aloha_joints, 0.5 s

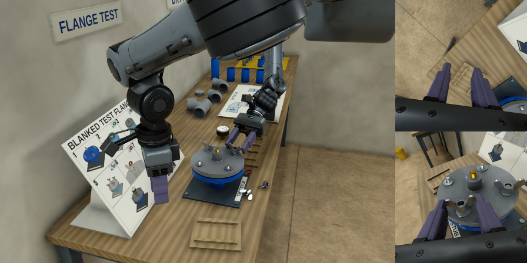R joints 43 41 -123 108 28 -3 -143, 252 16 127, 27 88 -39, 95 -30 -2, 47. L joints 79 78 -104 118 -69 -14 -18, 336 400 214, 0 0 -100, 56 -83 0, 35. Torso joints 593. Base. Camera 74 893 636, 29 -84 -45, -95 -32 -3
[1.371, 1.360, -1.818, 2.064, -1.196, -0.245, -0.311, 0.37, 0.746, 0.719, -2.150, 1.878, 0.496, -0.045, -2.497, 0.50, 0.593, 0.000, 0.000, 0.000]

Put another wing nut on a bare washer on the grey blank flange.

[1.371, 1.361, -1.818, 2.064, -1.197, -0.244, -0.312, 0.37, 0.739, 0.714, -2.148, 1.864, 0.499, -0.038, -2.496, 0.61, 0.592, 0.000, 0.000, 0.000]
